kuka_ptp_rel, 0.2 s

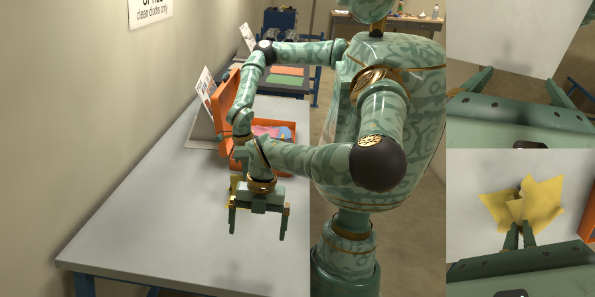R joints 92 10 -124 95 -101 68 -120, 356 -34 82, -19 0 -98, 2 -100 0, 11. L joints 41 86 -64 133 95 -88 -13, 280 360 140, -1 0 -100, -100 -4 1, 110. Torso joints 429. Base. Camera 225 1215 726, 16 -90 -40, -98 -19 5

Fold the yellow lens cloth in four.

R: PTP_REL {A1 -0.08, A2 0.19, A3 0.96, A4 -2.01, A5 3.71, A6 2.44, A7 -4.80}
R: GRIP(5.4)
L: PTP_REL {A1 0.00, A2 0.02, A3 0.00, A4 0.05, A5 -0.02, A6 0.00, A7 0.04}
